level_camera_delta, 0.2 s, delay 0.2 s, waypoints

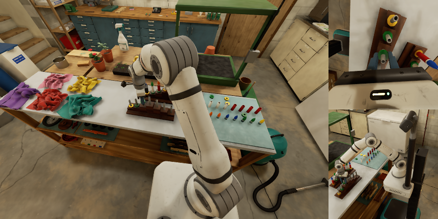R -141 591 541, 0 100 -1, -20 1 98, 29. Base. Camera 707, 0 79 62, 100 0 0

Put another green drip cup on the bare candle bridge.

R500528500500500500471 B501500500
